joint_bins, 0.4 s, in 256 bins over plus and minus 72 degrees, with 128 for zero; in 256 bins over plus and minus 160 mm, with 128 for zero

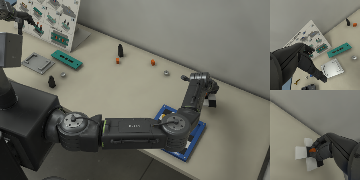R joints 83 73 -92 74 70 -47 34, 577 -545 82, 2 -1 -100, 92 -39 2, 6, tips 13 30 104, 20 49 105, 6 47 105, -8 35 47, -18 35 43. L joints 104 69 -83 118 76 -81 50, 497 274 257, 0 0 -100, -100 0 0, 81, tips 13 10 103, 18 -89 104, 3 -90 105, -11 -90 102, -24 -88 86. Torso joints 656. Base. Camera -346 -572 1110, 61 24 -75, 37 -93 0

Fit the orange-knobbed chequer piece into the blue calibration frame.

122 146 131 143 165 136 66 0 128 128 128 128 128 128 128 128 128 128 128 128 128 128 128 128 128 128 128 128 128 128 255 128 128 128 128 128 128 128 128 128 128 128 128 128 128 128 128 128 128 128
